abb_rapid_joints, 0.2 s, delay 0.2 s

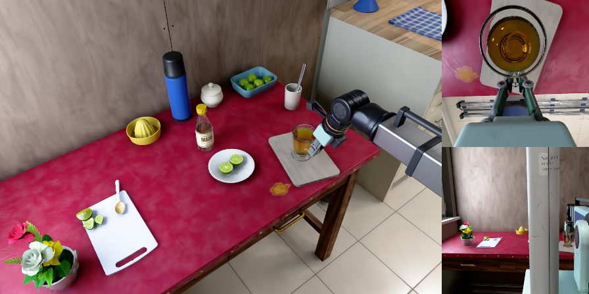R joints 3 90 81 81 1 -71 -3, 749 -29 73, 34 1 -94, 0 -100 -1, 10. Torso joints 545. Camera 279 596 817, 61 -37 -69, -56 -83 -5
MoveAbsJ [2.8,90.2,81.4,81.4,1.4,-70.6,-2.7], vmax, fine, tool0;
g_MoveTo 10.4;
Set_torso [545.0];

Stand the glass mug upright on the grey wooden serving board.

MoveAbsJ [2.8,90.2,81.3,81.3,1.4,-70.5,-2.7], vmax, fine, tool0;
g_MoveTo 33.5;
